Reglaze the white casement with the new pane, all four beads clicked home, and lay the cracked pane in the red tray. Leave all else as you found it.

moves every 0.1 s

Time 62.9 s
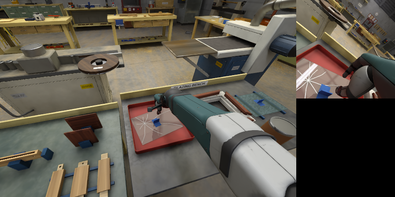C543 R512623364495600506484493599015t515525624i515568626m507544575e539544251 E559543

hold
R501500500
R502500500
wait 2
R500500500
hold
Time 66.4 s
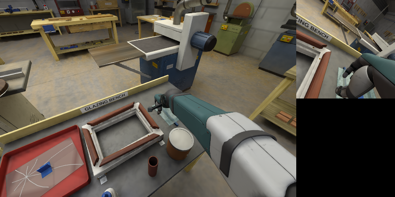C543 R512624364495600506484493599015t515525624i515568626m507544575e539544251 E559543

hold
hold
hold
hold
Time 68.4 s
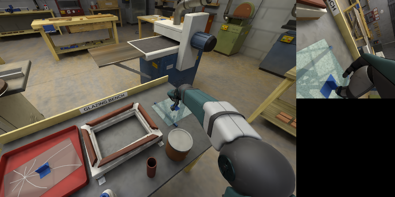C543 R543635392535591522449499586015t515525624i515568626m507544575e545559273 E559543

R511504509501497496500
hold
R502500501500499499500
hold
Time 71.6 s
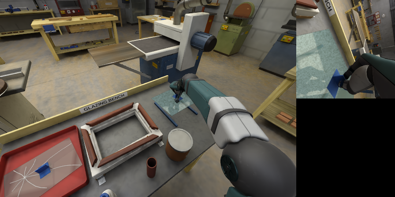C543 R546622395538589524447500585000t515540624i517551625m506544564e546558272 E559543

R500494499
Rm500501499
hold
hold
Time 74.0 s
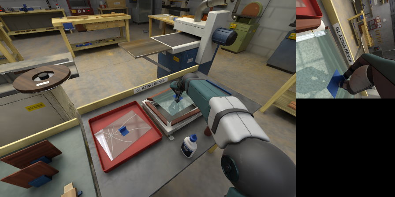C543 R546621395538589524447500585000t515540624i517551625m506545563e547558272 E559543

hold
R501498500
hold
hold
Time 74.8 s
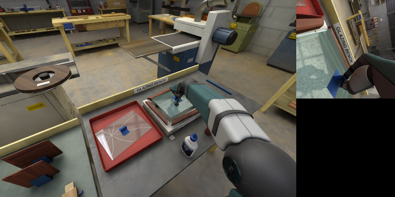C543 R546627394537589527448496585000t515540624i517551625m506545563e546557271 E559543

R503520497
R502514498
R500510499
R498507499
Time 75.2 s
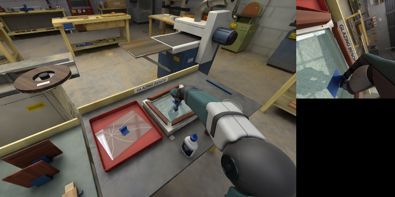C543 R547634393537589527449495586000t515540624i517551625m506545563e546558272 E559543

R496504500
R495501500
R496502499501500501500
R498503498503500501500
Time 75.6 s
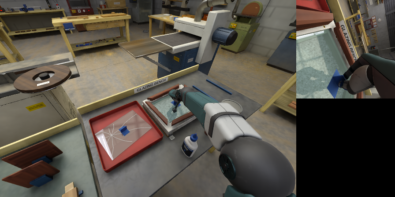C543 R545636394536589528449493586000t515540624i517551625m506545563e546559273 E559543

R499504497504500500500
R499503496504500500500
R500501497
hold
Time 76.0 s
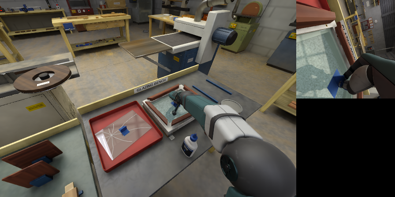C543 R545638393536587532449489585000t515540624i517551625m506545563e546558272 E559543

R499499498
hold
R500497499
hold
Rt506533482
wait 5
Rt505531483i507469481
R500500499t502515494i503484493
R500501498t500499500i500501500
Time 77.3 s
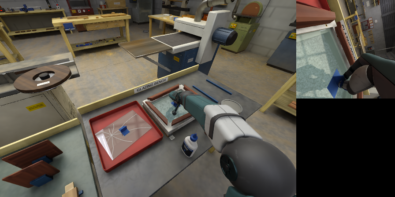C543 R545638394536587532449490585000t515540624i517551625m506545563e546559272 E559543

Rt500497500i500503500
Rt500496500i500505500
Rt501488500i499512500m500499503
Rt500482500i498522500m500498504
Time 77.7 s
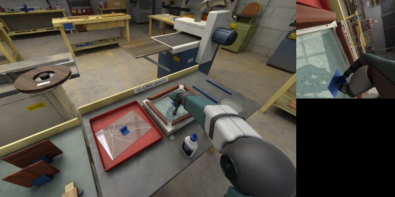C543 R545638393536587532449490585007t515531624i516561625m506544565e546558272 E559543

Ri499517500m500497505
Rm500500506
Rt500497500m500501506
Rm500501505
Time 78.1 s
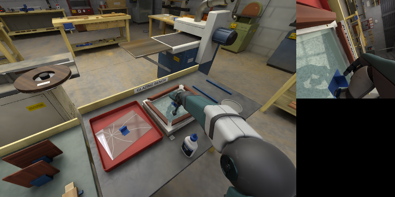C543 R545638393536587532449490585025t515519624i515575625m506543572e546558272 E559543

hold
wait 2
R500499500
R500496500
R500491500
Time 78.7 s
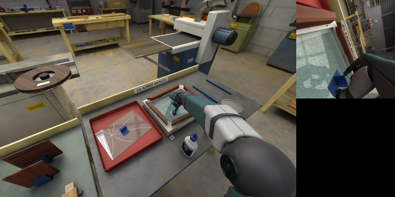C543 R545638393536588532449490585025t515519624i515575625m506543574e546558272 E559543

R501483498
R502473497
R508474488498500499500
R517484475494501498500
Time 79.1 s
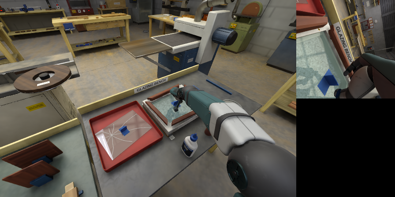C543 R547628391537588531449491586025t515519624i515575625m506543574e546555268 E559543

R524495464491501497500
R527500461490501497500
R525502463491502498500
R522502468492502498500
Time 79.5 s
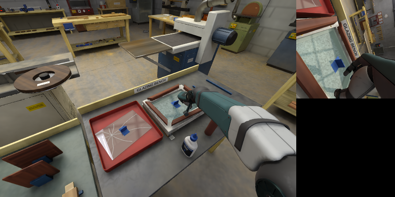C543 R557628375541589519451504587025t515519624i515575625m506543574e549548259 E559543

R518501476493501498500
R512501484495501499500
R507502492
R504500497
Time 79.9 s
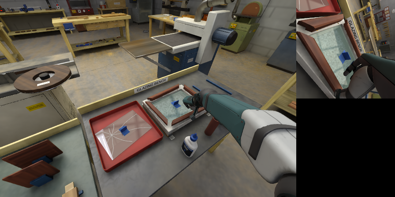C543 R562628368542590513452510587025t515519624i515575625m506543574e550546255 E559543

hold
hold
R500501500i500499500
R500504500t500502500i500498500
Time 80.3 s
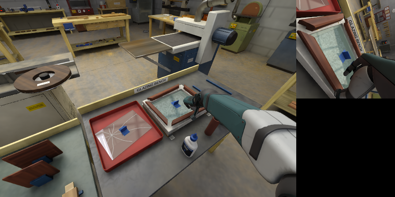C543 R563629368542590513452510587025t515519624i515574625m506543574e551546255 E559543

R499508500t501507499i501493499m500500499
R499513500t500502500i500498500m500500501
R499516500499500500500t500507499i500494499m500500499
R500514500t500500501i500499500m500500501
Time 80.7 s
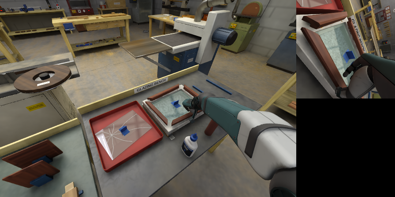C543 R562634368542590512452511587016t515525623i516569625m506543574e551547257 E559543

R500511500t500506499i500493499m500500498
R500506500500501501500t500497501i499503501m500500501
hold
R500500500500500500500
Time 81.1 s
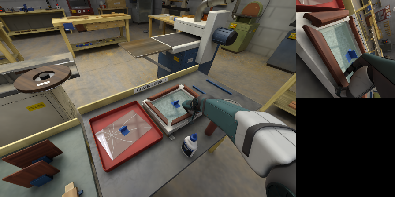C543 R562636368542590511453511587019t515523624i515571625m506543574e551547258 E559543

Rt500504500i500495500
hold
Rt500505500i500494500
Rt500504500i500495500
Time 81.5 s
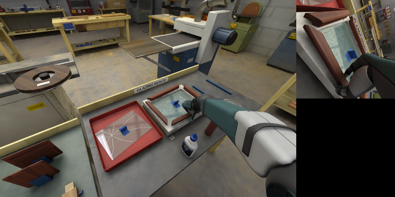C543 R562636368542590512452511587012t515527624i515566626m506543574e551547258 E559543

Rt500501500i500498500
Rt500506499i501493498m500500499
Rt501512497i502488496m500500497
Rt501515495i502485495
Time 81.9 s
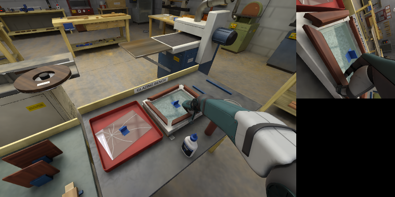C543 R562636368542590512452511587010t515528624i515563625m507543572e551547258 E559543

R500499500m500500497
R500497500t501516495i502485495m500500497
R500495500t501515496m500500497
Rm500500497
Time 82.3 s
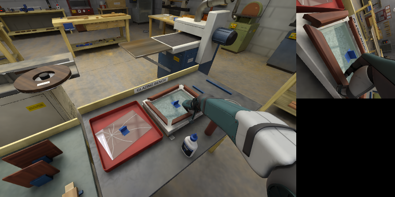C543 R562635368542590512452511587009t515529624i515563625m507544569e551547258 E559543

hold
Rm500500497
hold
R500499500m500500497
R498499502498498499500
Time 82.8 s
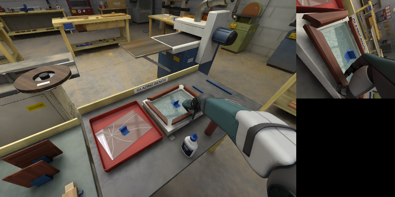C543 R562635368542590511452511587009t515529624i515563625m507544565e551547258 E559543

R496500505496496498500
R494501508497496498500m500501498
R493502511499497499500
R494503509
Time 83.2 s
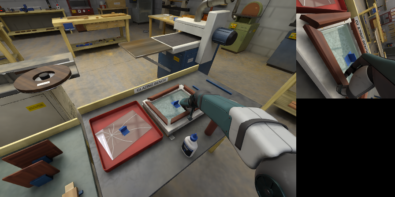C543 R560636371543589510448515584010t515529624i515563625m507545563e550549261 E559543

R495504507
R498503503
R500503499
R501503497
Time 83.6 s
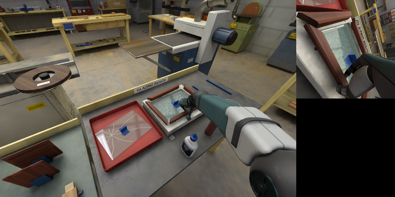C543 R559637372543590511448515584010t515529624i515563625m507545563e550551263 E559543

R501503498
R500503500
R500503500
hold
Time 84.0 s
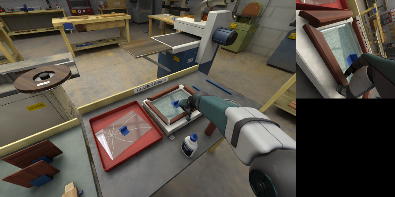C543 R559638372543590511448515584009t514530624i515564625m507545563e550551263 E559543

R500500500
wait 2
Rt502511497i502488496
Rt501504499i501496499
Rt500499500i500501500
Rt500497500i500503500
Rt500495500i500505500
Rt500490500i500510500m500499505
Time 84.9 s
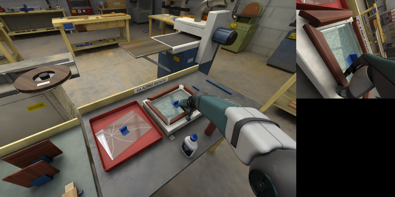C543 R559639372543590511448515584016t514525624i515569625m507545563e550551263 E559543

Rt501493500i500507500m500498507
Rm500499509
hold
Rm499501504
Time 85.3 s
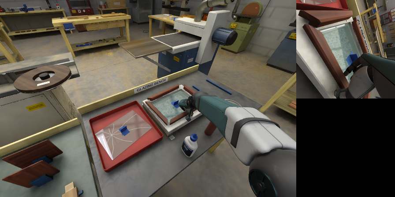C543 R559639372543590511448515584024t515519624i515574625m507543572e550551263 E559543

R500499500
R500493500
R499487501501500500500m500500501
R495485505506499500500
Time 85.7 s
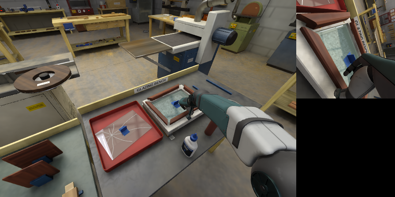C543 R559635373543589512448514584025t515519624i515574625m506543574e550550262 E559543

R492487510510498499500
R491494512511498499500
R492503510509499500500
R495511506506500500500
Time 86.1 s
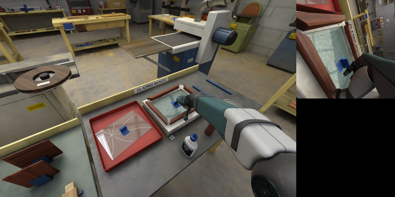C543 R555634378543586525446502584025t515519624i515574625m506543574e549549261 E559543

R498514502
R500516499t501501501
R501519500
R500516501
